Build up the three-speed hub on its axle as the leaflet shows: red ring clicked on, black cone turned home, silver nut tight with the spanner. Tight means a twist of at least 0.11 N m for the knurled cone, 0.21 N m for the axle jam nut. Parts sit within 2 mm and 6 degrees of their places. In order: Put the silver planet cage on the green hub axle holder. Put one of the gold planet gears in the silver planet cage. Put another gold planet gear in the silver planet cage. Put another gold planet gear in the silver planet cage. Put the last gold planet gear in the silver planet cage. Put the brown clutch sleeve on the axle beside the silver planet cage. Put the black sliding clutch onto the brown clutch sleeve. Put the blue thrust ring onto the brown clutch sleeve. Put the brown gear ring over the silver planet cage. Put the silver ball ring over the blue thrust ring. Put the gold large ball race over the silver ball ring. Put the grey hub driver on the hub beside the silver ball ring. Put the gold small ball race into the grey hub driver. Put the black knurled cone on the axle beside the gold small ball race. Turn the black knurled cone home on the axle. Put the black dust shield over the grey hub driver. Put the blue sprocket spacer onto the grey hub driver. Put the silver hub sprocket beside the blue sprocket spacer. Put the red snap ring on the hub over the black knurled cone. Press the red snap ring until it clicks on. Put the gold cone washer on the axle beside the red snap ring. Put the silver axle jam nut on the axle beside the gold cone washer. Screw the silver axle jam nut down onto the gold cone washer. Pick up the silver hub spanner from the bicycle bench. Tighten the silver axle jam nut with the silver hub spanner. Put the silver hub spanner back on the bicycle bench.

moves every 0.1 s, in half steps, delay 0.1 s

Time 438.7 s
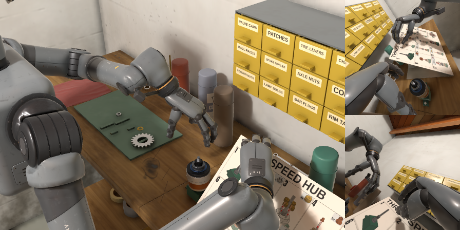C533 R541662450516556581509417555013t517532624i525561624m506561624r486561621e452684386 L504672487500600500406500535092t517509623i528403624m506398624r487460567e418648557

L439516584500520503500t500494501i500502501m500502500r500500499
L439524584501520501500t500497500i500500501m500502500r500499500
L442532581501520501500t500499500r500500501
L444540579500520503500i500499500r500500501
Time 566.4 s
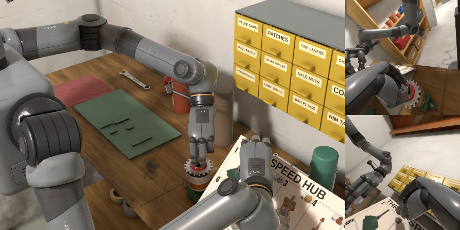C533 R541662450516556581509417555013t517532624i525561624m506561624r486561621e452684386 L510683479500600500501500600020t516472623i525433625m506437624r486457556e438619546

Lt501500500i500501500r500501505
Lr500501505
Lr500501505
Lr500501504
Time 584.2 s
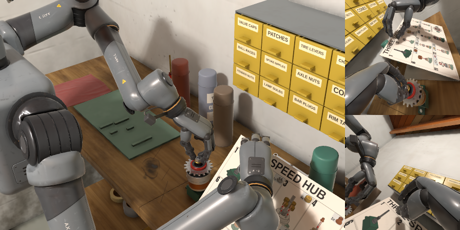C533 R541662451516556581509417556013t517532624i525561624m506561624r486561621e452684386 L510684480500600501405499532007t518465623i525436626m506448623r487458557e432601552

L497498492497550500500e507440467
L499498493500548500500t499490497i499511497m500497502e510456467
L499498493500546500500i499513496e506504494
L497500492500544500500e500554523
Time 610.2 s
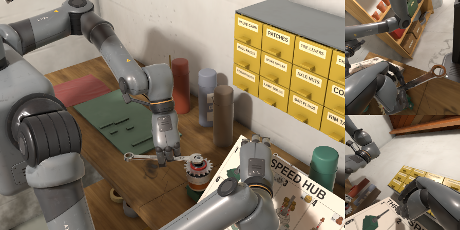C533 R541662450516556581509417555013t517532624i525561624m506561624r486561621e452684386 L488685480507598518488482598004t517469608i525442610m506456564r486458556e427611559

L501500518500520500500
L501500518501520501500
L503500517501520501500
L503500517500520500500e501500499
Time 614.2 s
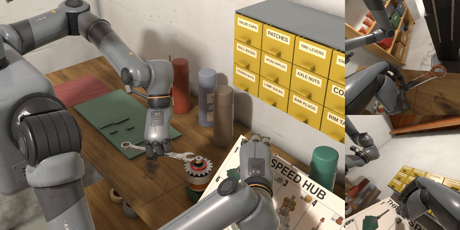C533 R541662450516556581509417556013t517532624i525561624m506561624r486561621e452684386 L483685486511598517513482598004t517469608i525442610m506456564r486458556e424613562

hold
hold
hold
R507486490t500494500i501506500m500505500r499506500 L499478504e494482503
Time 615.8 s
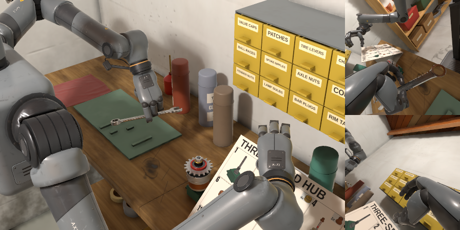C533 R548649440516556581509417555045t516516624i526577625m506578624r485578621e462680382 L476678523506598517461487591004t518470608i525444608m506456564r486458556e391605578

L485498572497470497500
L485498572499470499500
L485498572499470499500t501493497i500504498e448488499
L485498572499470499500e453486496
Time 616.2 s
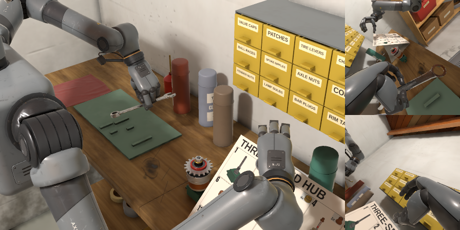C533 R548649440516556581509417555045t516516624i526577625m506578624r485578621e462680382 L472678539503599516440489580004t518470608i525444608m506456564r486458556e378604579

L486498574499468499500e458488494
L485498572497468497500
L483500574497470497500
L485500575499470499500
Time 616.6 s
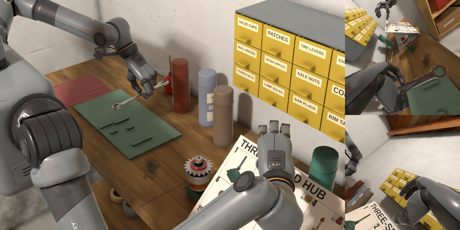C533 R548649440516556581509417555045t516516624i526577625m506578624r485578621e462680382 L469678555501599514423492563004t518470608i525444608m506456564r486458556e368602578

L485498575499470499500
L485498572499470499500
L486498571499470499500
L485500572497470497500
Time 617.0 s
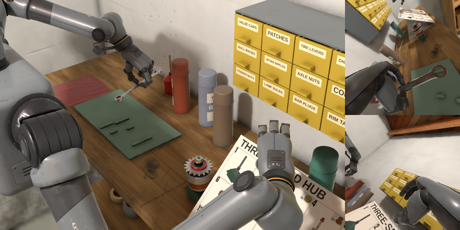C533 R548649440516556581509417555045t516516624i526577625m506578624r485578621e462680382 L466678572499599513410494544004t518470608i525444608m506456564r486458556e361602577

L485498572499470496500
L483498574500470497500t501493497i500503499
L483500574499470499500
L485498572497470497500e494494497
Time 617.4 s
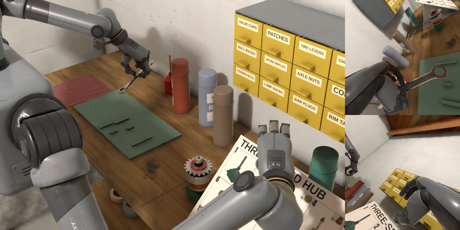C533 R548649440516556581509417555045t516516624i526577625m506578624r485578621e462680382 L463678588498599511403496522004t517470608i525443608m506456564r486458556e357602576

L485498572497470497500
L485500572499468499500
L485506572499468499500
L486512571497468497500
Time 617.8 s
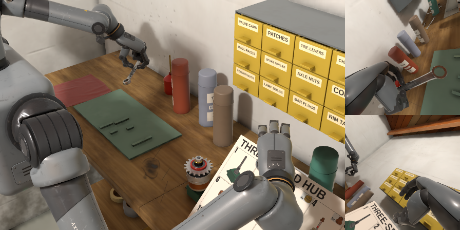C533 R548649440516556581509417555045t516516624i526577625m506578624r485578621e462680382 L460678604497600508400498499004t517469608i525443609m506456564r486458556e356601575

L486518571499468496500
L485526569500468497500
L486530565499470499500
L486534562499470499500
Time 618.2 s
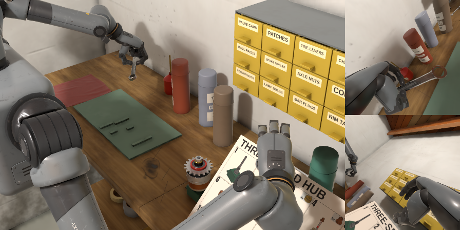C533 R548649440516556581509417555045t516516624i526577625m506578624r485578621e462680382 L457683619498600506403499475004t517469608i525443609m506456564r486458556e357604576

L486538562499470499500
L487540561499470496500e523520508
L487540561499470496500e524518507
L487538561499468499500
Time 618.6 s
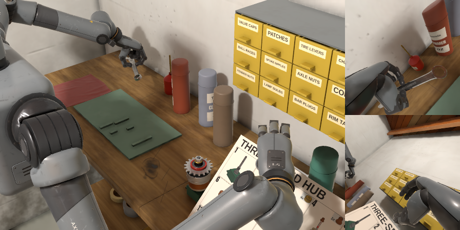C533 R548649440516556581509417555045t516516624i526577625m506578624r485578621e462680382 L455692633498600503412500453004t517469608i525443609m506456564r486458556e362608578

L487540561499468499500
L487540561500470497500
L486540559500470497500
L487544552499472499500
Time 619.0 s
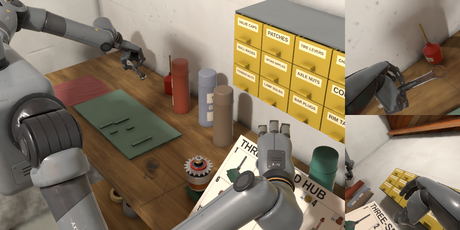C533 R548649440516556581509417555045t516516624i526577625m506578624r485578621e462680382 L452701646499600501425500434003t517469608i525443609m506456564r486458556e368615579

L492548542499476499500
L496552527501486499500
L499552513
L499544504
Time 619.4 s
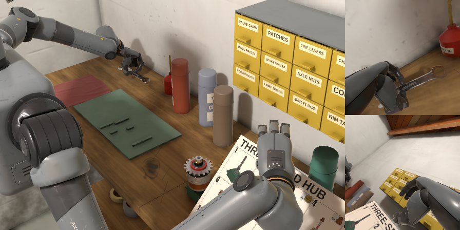C533 R548649440516556581509417556045t516516624i526577625m506578624r485578621e462680382 L450712654500600500435500424003t517469608i525443609m506456564r486458556e376623579

L501530501
L501520501500500500500
L500516500
hold
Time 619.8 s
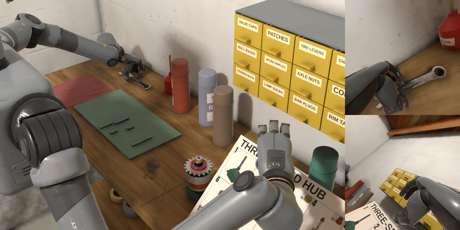C533 R548649440516556581509417555045t516516624i526577625m506578624r485578621e462680382 L451718655500600500435500424003t517469608i525442609m506456564r486458556e379628579

hold
hold
L500506500t501498499i500503499
Lt500500501i500501500
Lt500501500i500499500
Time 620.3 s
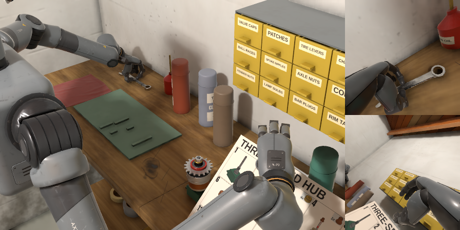C533 R548649440516556581509417555045t516516624i526577625m506578624r485578621e462680382 L451719655500600500435500424004t517468607i525441610m506456564r486458556e380629579

Lt500502500i500498500
Lt500503500i500497500
L499504499t500503500i500497500
Lt500508501i501490500m500501504r500501504
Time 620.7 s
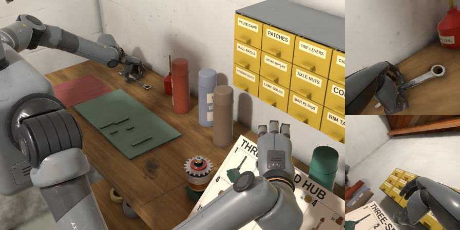C533 R548649440516556581509417555045t516516624i526577625m506578624r485578621e462680382 L451719655500600500435500424006t517470607i525439610m506456564r486458556e380629579

Lt500505500i501490499m500500506r500502506
Li501490499m500499507r500502508
Lm500500506
L501496501i500501500m500500505r500500504
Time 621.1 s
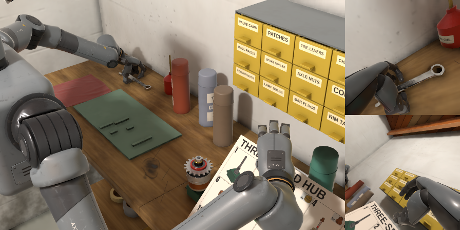C533 R548649440516556581509417555045t516516624i526577625m506578624r485578621e462680382 L450720655500600500435500424017t517476607i526430609m506456569r487460562e380629579

L500492500i500499500m500501504r500500503
L500486500t501498500i500503500m500500501r500500501e499484501
L500480500t501495499i500504499m500500497r500500497
L500468500t500501500i500501500m500500501r500500501
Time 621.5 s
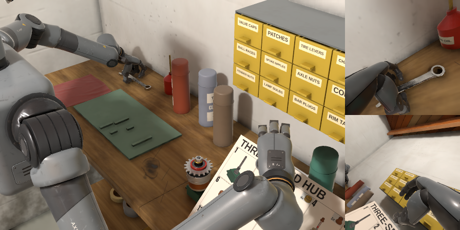C533 R548649440516556581509417555045t516516624i526577625m506578624r485578621e462680382 L451718655500600500435500424017t517476607i526428608m506456574r487460566e379628579

L499456499t500499500i500501500m500500501r500500501
L500442500t499502501i500500501m500500503
L500434500i500502500m500500501
L499448499t500497499i500504499m500500497r500500497
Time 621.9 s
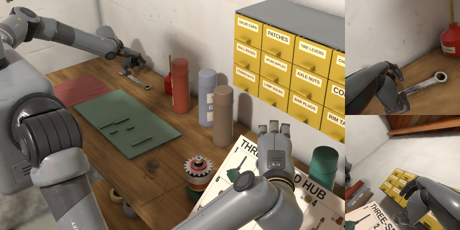C533 R548649440516556581509417555045t516516624i526577625m506578624r485578621e462679382 L451709655500600500435500424014t518474607i526431608m506456574r487460566e376622580

L500474500t500501500i500501500m500500501r500500501
Lm500500501r500500501
L500502500m500500502
hold
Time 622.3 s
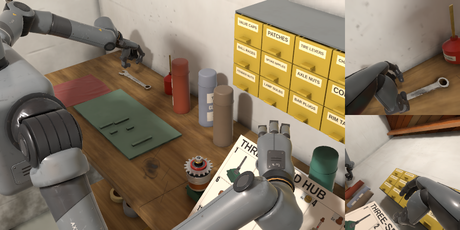C533 R548649440516556581509417555045t516516624i526577625m506578624r485578621e462679382 L451702655500600500435500424013t517475607i526433608m506456575r487460566e374619580

hold
hold
hold
hold
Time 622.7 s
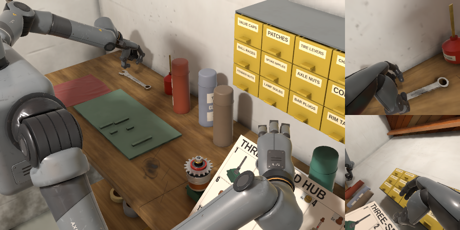C533 R548649440516556581509417555045t516516624i526577625m506578624r485578621e462679382 L450702655500600500435500424015t517475607i526433609m506456575r487460567e374619580

hold
hold
hold
hold
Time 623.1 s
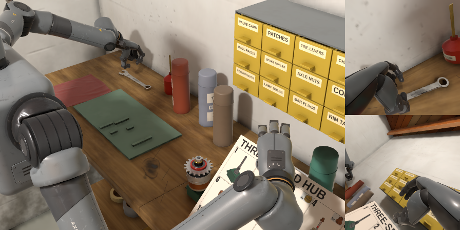C533 R548649440516556581509417555045t516516624i526577625m506578624r485578621e462679382 L450702655500600500435500424015t517475607i526433609m506456575r487460567e374619580

hold
hold
hold
hold
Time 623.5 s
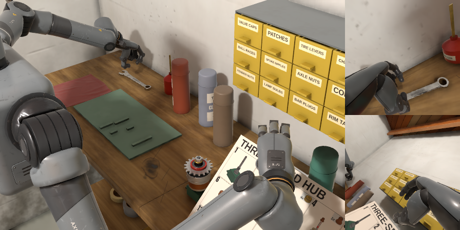C533 R548649440516556581509417555045t516516624i526577625m506578624r485578621e462679382 L450702655500600500435500424015t517475607i526433609m506456575r487460567e374619580

done
